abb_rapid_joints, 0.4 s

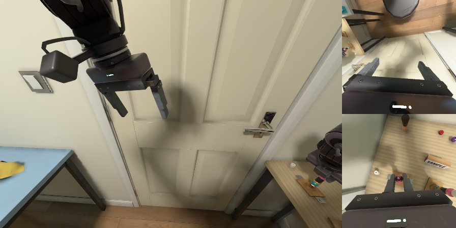R joints 11 128 -40 111 -56 -6 6, 310 -655 98, 6 -53 -85, -99 -11 0, 21. L joints 161 25 -109 99 -71 61 148, 387 25 406, 13 -25 -96, 44 88 -17, 110. Torso joints 597. Base. Camera 142 -14 550, 84 -11 -53, -13 -99 0
T_ROB_R: MoveAbsJ [11.1,128.0,-40.3,111.3,-55.8,-6.1,5.8], vmax, fine, tool0;
T_ROB_R: g_MoveTo 20.6;
T_ROB_L: MoveAbsJ [160.6,24.9,-109.2,98.8,-71.2,61.1,147.6], vmax, fine, tool0;
T_ROB_L: g_MoveTo 110.0;
Set_torso [597.4];
Set_base [0.0,0.0,0.0];

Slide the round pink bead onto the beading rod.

T_ROB_R: MoveAbsJ [11.1,128.0,-40.2,111.3,-55.9,-6.1,5.8], vmax, fine, tool0;
T_ROB_R: g_MoveTo 36.0;
Set_base [0.1,0.0,0.0];
